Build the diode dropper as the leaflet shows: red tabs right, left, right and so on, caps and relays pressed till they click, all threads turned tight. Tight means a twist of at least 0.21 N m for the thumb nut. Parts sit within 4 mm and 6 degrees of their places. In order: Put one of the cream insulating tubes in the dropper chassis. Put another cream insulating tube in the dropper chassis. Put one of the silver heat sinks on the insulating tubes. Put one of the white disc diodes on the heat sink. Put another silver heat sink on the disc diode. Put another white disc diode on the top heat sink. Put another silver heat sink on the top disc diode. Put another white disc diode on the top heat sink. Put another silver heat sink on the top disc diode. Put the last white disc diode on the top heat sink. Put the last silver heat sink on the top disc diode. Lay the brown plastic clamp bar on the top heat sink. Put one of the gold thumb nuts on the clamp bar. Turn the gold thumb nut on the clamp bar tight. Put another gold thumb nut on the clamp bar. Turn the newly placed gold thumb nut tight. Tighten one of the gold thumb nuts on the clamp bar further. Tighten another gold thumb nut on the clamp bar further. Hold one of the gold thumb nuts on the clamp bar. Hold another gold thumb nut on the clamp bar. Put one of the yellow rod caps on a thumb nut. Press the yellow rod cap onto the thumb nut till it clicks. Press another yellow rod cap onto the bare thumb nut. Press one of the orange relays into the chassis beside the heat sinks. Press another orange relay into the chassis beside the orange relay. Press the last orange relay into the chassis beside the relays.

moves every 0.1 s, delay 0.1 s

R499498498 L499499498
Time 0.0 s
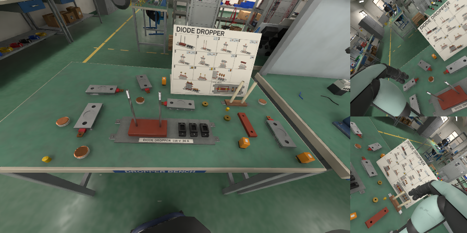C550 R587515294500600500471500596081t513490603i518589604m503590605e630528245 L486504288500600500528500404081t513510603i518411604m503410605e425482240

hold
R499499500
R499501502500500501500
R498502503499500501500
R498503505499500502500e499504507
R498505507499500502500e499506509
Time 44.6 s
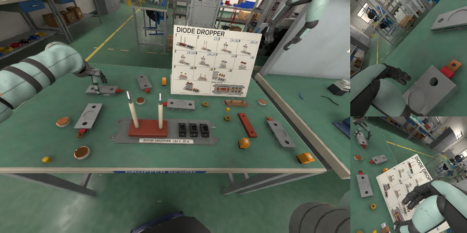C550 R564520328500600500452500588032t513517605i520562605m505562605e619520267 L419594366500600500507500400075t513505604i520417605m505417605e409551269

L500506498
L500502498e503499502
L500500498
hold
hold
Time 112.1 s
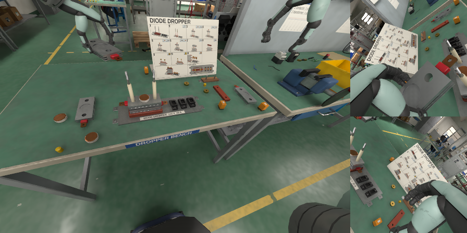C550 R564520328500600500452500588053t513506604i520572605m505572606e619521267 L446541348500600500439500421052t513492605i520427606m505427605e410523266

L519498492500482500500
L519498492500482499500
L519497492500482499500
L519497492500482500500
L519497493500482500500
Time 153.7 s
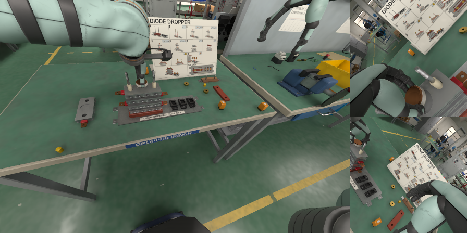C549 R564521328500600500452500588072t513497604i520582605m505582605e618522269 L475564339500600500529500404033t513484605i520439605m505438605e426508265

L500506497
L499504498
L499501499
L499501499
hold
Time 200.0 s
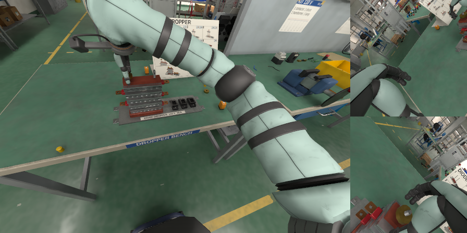C549 R465556337501600501472499596058t512504605i520574605m506574605e540541309 L387521275500600500508500400073t512503605i521418605m505418605e375519193

hold
R501499500
R502499500499500501500
R502499501
hold
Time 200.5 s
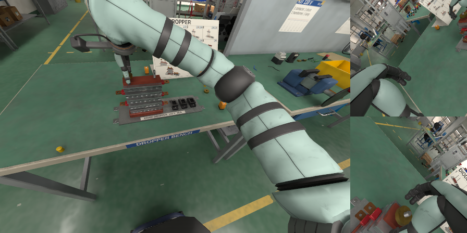C549 R464557337500600500472500596058t512504605i520574605m506574605e540541310 L387521275500600500508500400073t512503605i521418605m505418605e375519193

R501499500
R501498502
R500498505
R496499506
R490499505
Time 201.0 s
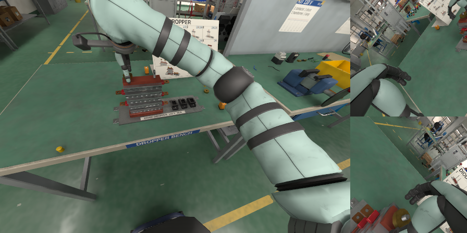C549 R464557339500600500472500596058t512504605i520574605m506574605e540542309 L387521275500600500508500400073t512503605i521418605m505418605e375519193

R488498506
R491498510t501503500
R496498513t501506500
R503499514t499508500
R510499513t497508500
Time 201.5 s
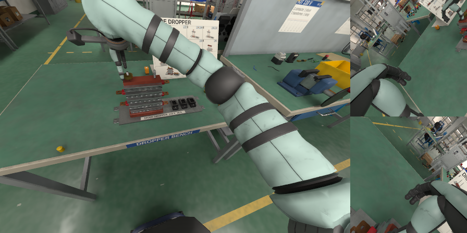C549 R459557345501600500472501596062t517500604i520574605m506574605e534541308 L387521276500600500508500400073t512503605i521418605m505418605e375519194

R516499509t494507500
R519499503t491506501
R519499496t489500501e513508504
R516500489t487493500
R509500484t488487500
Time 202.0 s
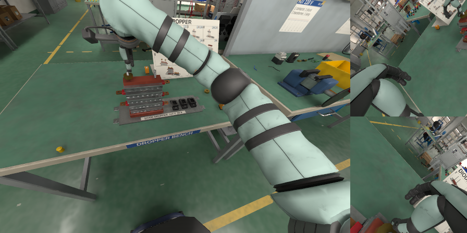C550 R465557347500600500473500596044t515518604i520574605m506574605e539542309 L387521275500600500508500400073t512503605i521418605m505418605e375519193

R500498482t492485499
R493498484t497487499
R489499490t500491499
R487499497t504496500
R489499504t506502501
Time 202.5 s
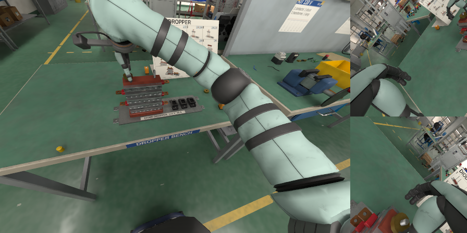C549 R462557341500600500472500596062t506499603i520574605m506574605e539542309 L387521275500600500508500400073t512503605i521418605m505418605e375519193

R492498509t507505501
R497498512t505508501
R503499514t503510501
R509499513t499510500
R515498510t495510500
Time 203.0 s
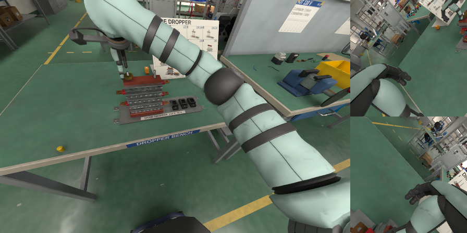C549 R460557346501600500472501596061t520500604i520574605m506574605e534542308 L387521276500600500508500400073t512503605i521418605m505418605e376519194

R519499504
R519499496t488502500
R515499489t488494501
R509500484t488488500
R501499482t493485500
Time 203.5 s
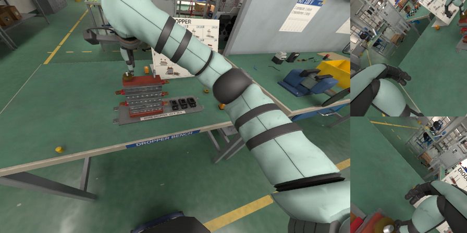C550 R466557345500600500472500596045t511517604i520574605m506574605e539543309 L387521275500600500508500400073t512503605i521418605m505418605e375519193

R493498484t497485499
R488498490t501489500
R487499497t504493500
R489500503t505497500
R492499509t506501501
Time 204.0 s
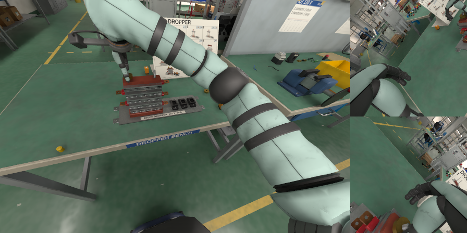C549 R461557341501600500472500596064t507497603i520574605m506574605e537542309 L387521275500600500508500400073t512503605i521418605m505418605e375519193

R497498512t504504501
R503498514t502507501
R509499513t499510501
R515499510t495511501
R519499504t492510501
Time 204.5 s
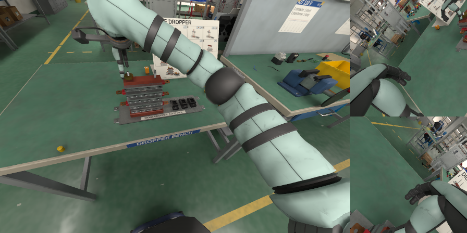C549 R460557347500600500472501596064t524498604i520574605m506574605e534542308 L387521276500600500508500400073t512503605i521418605m505418605e376519194

R521499498t488509501
R518500492
R514500487t479498501
R507501485t475488501
R501500485t473479501
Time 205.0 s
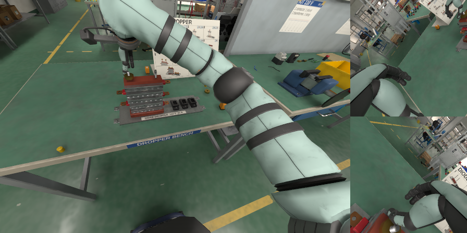C550 R466556344500600500474500596036t532526602i520574605m506574605e541542309 L388521275500600500508500400073t512503605i521418605m505418605e376519193

R498500484t472471501
R500501483t472464499
R506502484t470460497
R513502488t469470491
R510500493t498496499e505505501
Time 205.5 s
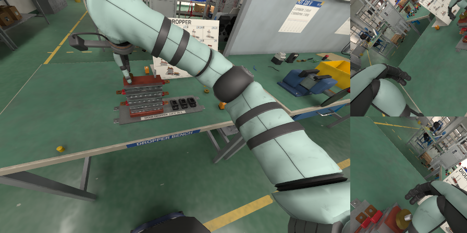C549 R464557337500600500472500596066t500496601i520574605m506574605e540541310 L387521275500600500508500400073t512503605i521418605m505418605e375519194

R503500496t513509504e500505500
Rt516512506
R500498498t511510503
Rt506505501
hold
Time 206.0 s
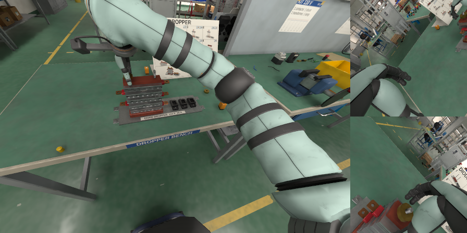C549 R465557336500600500472500596060t510502604i520574605m506574605e541542310 L387521275500600500508500400073t512503605i521418605m505418605e375519193

R502498500
R499498505
R497498509
R498499510
R498499509
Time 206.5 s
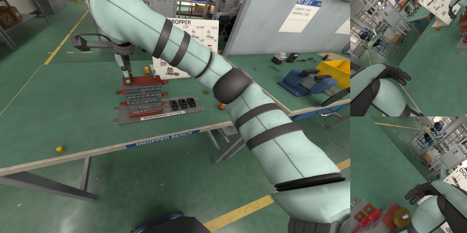C549 R464557339501600500472500596058t512504604i520574605m506574605e540542309 L387521275500600500508500400073t512503605i521418605m505418605e375519193

R494498506
R489498505
R489499508t501505501
R492499512
R499499515t500509501
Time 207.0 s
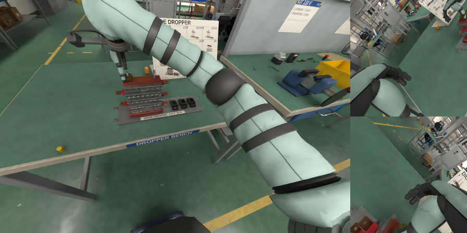C549 R459557343501600500472501596064t514498604i520574605m506574605e534542309 L387521276500600500508500400073t512503605i521418605m505418605e375519194

R507499515t498509500
R513499510t496509500
R517498505t493505500
R518498498t492501500
R516499492t493497499
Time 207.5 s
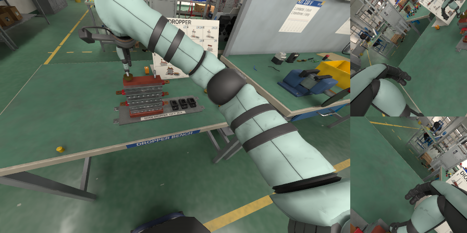C549 R463557348500600500472500596050t516512605i520574605m506574605e536542308 L387521275500600500508500400073t512503605i521418605m505418605e375519193

R510499486t495493499
R504498484t497491499
R496498485t500490500
R491498487t503490500
R487498492t506493501
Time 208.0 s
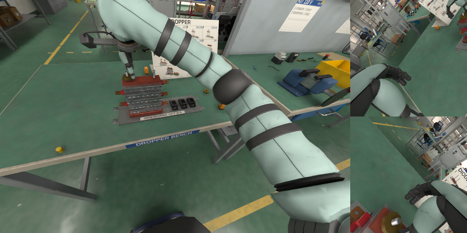C549 R465557342500600500472500596056t505506603i520574605m506574605e539543309 L387521275500600500508500400073t512503605i521418605m505418605e375519193

R485499499t509496501
R488499506t510500501
R492499512t509505501
R499499515t505507501
R506499514t501509501
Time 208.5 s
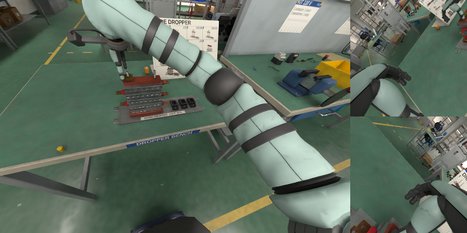C549 R459557345501600499472501596065t517497604i520574605m506574605e533542308 L387521276500600500508500400073t512503605i521418605m505418605e375519194

R512498510t497508500
R517498505t495506500
R518498499
R517499493t491497500
R511499486t489492500
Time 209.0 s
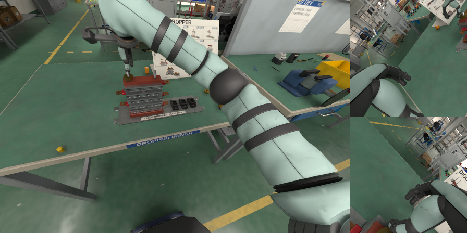C549 R465557348500600500472500596047t520515604i520574605m506574605e538543309 L387521275500600500508500400073t512503605i521418605m505418605e375519193

R504499482t491488500
R496499483500499500500t495485500
R490499487t499486499
R487498493t504490499
R486498499t507495500
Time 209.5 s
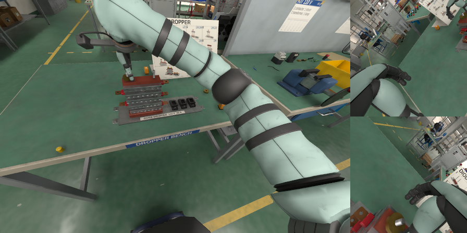C549 R463557342500600500471500596062t504500603i520574605m506574605e539543309 L387521275500600500508500400073t512503605i521418605m505418605e375519193

R488499506t509500501
R492499511t508504501
R499499514t506507501
R506499514t501509501
R513498511t498509501
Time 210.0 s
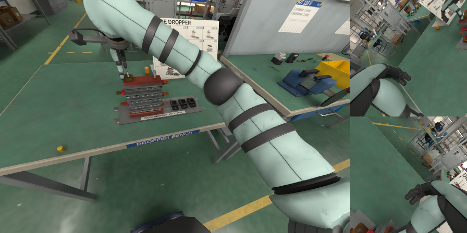C549 R459557346500600499471501596064t518497604i520574605m506574605e533542308 L387521276500600500508500400073t512503605i521418605m505418605e375519194

R517498506t494508500
R518499500t492506500
R518499494t490500500
R512499487t489494500
R505499482t486488500
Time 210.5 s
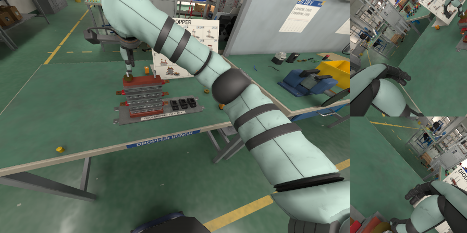C549 R466557347500600500472500596045t519517604i520574605m506574605e539543309 L387521275500600500508500400073t512503605i521418605m505418605e375519193

R497499482t490484500e496504499
R491499484t496483500
R491499486t501487500
R495499487t506492500
R504499489t506501501
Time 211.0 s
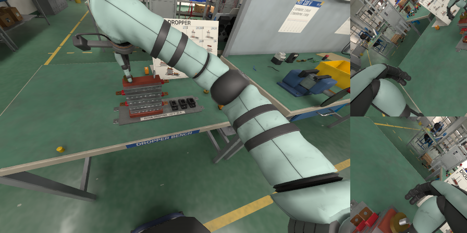C549 R463557340500600500471500596062t506500604i520574605m506574605e538543309 L387521275500600500508500400073t512503605i521418605m505418605e375519193

R510499491t506505501
R508498494
hold
Rt501502500
hold
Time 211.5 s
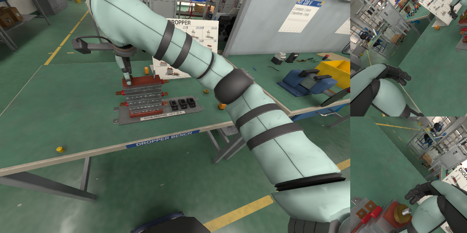C549 R465557337500600500471500596059t512503605i520574605m506574605e540543310 L387521276500600500508500400073t512503605i521418605m505418605e375519193

hold
hold
R502491499t500505500i500495500m500495500
R503482500
R509476503t500505500i500495500m500495500
R518474507t500503500i499499500m500499500
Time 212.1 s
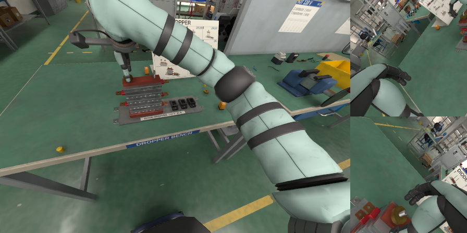C549 R465554337500600500471500596051t513507605i520571605m506571605e540540309 L387521276500600500508500400073t512503605i521418605m505418605e375519193

R532480514t501510500i499496500m500496500
R544489520t500502500i500499500m500499500e530506505
R548498523t500499500
R549504524
R548509522
